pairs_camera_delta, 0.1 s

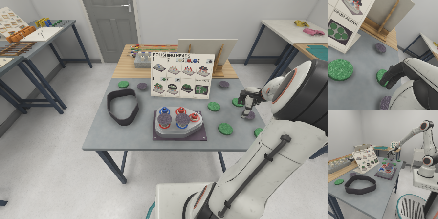R 469 -7 840, -1 67 74, 26 -72 65, 90, tips 21 11 177, 34 122 178, 8 122 178, -14 57 94, -30 56 84. Base. Camera 713, 0 -66 -75

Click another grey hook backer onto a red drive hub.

position x=+46 y=+1 z=+18 rotation rx=+0.4 ry=-0.7 rz=-1.4 grip=-1 thumb thumb_x=+0 thumb_y=+0 thumb_z=+0 index index_x=+0 index_y=+0 index_z=+0 middle middle_x=+0 middle_y=+0 middle_z=+0 ring ring_x=+0 ring_y=+0 ring_z=+0 little little_x=+0 little_y=+0 little_z=+0
